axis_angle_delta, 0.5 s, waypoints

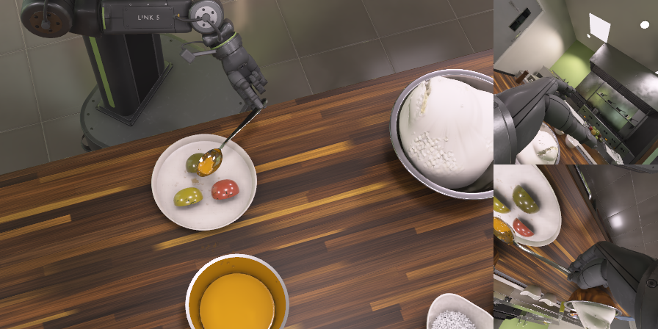R 412 -232 114, 89 -46 -4, 5 18 -98, 0, tips 13 35 104, 20 44 106, 5 43 105, -9 36 47, -18 35 43. L 551 85 411, 20 -98 6, -96 -21 -21, 81, tips 13 10 103, 18 -89 104, 3 -89 105, -11 -90 102, -24 -88 86. Camera 713 -886 1375, -19 38 -91, 88 47 2

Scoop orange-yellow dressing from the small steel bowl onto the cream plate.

right position: 0.3 0.1 3.0; rotation: 0.70 -0.68 -0.20 18.7; gripper: 0.0; thumb: 0.4 4.0 -2.9; index: -0.8 -2.8 -1.8; middle: -0.2 -1.8 -1.2; ring: 0.0 -0.1 0.0; little: 0.0 0.0 0.0
left position: 0.0 0.0 0.0
